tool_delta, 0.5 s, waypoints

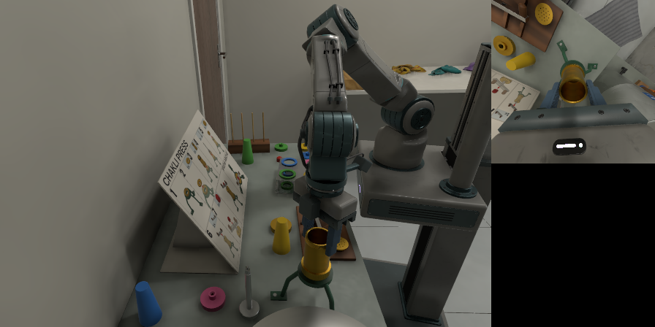R 127 437 455, 0 100 -1, 56 -1 -83, 50. Base. Camera 607, -2 50 87, 100 4 0

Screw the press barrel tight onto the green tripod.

R500500500500501628490
